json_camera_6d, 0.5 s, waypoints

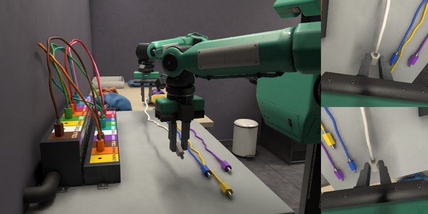R -62 -36 1236, 0 98 22, -100 0 -3, 19. L 45 96 689, -1 97 26, 94 -8 33, 19. Base. Camera 335, 0 -97 -23
{"right": {"position": [-0.062, -0.036, 1.236], "rotation": [0.034, 0.217, -0.975, -0.999, 0.005, -0.034], "gripper": 0.019}, "left": {"position": [0.045, 0.096, 0.689], "rotation": [-0.342, -0.248, 0.906, 0.940, -0.078, 0.333], "gripper": 0.019}, "base": [0.000, 0.000, 0.000]}

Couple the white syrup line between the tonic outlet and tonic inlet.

{"right": {"position": [-0.078, -0.042, 1.180], "rotation": [-0.217, -0.285, -0.933, -0.967, -0.065, 0.245], "gripper": 0.000}, "left": {"position": [0.023, 0.070, 0.649], "rotation": [-0.500, -0.653, 0.568, 0.814, -0.131, 0.566], "gripper": 0.000}, "base": [0.000, 0.000, 0.000]}
